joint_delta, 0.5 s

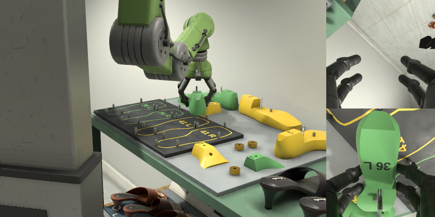R joints 7 -14 68 51 144 117 32, 549 -241 89, 19 4 -98, -21 98 0, 45, tips 18 -31 146, 18 30 146, -18 32 146, -18 -40 146. L joints 8 -23 73 62 151 96 63, 595 270 153, 53 7 -85, -17 99 -2, 65, tips 18 41 147, 18 -41 146, -18 -41 146, -18 41 146. Torso joints 791. Base. Camera -793 -427 474, 93 21 -29, 22 -98 0

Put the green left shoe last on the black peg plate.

R314615403485409506923485t500536484i500452474m500449473r500552479 L501499500501501499499501i500500500m500500500r500500500
